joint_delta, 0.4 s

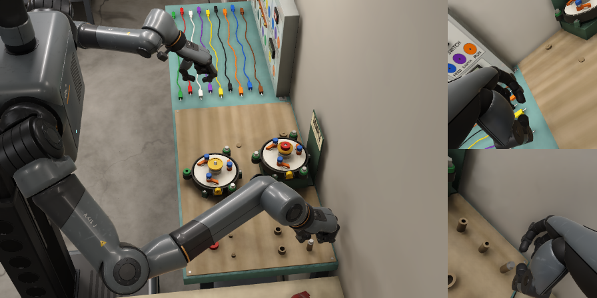R joints 28 39 -29 90 34 -61 22, 666 -243 62, 0 0 -100, 98 19 0, 9, tips 17 29 108, 26 64 109, 6 44 75, -13 40 66. L joints -21 49 -4 142 24 -73 36, 425 300 117, 0 0 -100, -100 -1 0, 9, tips 17 -28 108, 25 -64 109, 6 -44 75, -13 -40 66. Torso joints 725. Base. Camera 367 -922 1148, 7 67 -74, 99 -10 1

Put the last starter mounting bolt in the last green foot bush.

R491483487466483535499501t500499500i500500500m500500500r500501499 L499500500500500500500499t500500500i500500500m500500500r500500500 B500500500
